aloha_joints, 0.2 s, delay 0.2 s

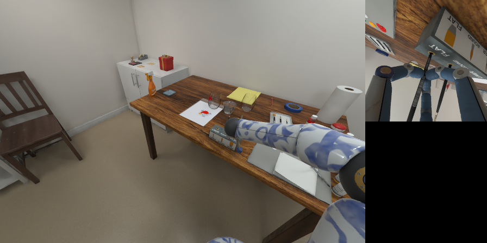R joints 25 27 61 109 -88 45 6, 629 143 98, 76 -9 -65, 14 99 3, 3, tips 0 -13 132, 5 4 132, -7 4 132. Torso joints 291. Base. Camera 19 186 579, 72 32 -61, 40 -91 0
[0.430, 0.468, 1.058, 1.900, -1.537, 0.782, 0.111, 0.02, 0.000, -0.013, 0.132, 0.005, 0.004, 0.132, -0.007, 0.004, 0.132, 0.291, 0.000, 0.000, 0.000]

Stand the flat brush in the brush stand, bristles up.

[0.419, 0.478, 1.044, 1.909, -1.564, 0.780, 0.138, 0.00, 0.000, -0.009, 0.130, 0.001, 0.000, 0.128, -0.001, 0.000, 0.128, 0.291, 0.000, 0.000, 0.000]
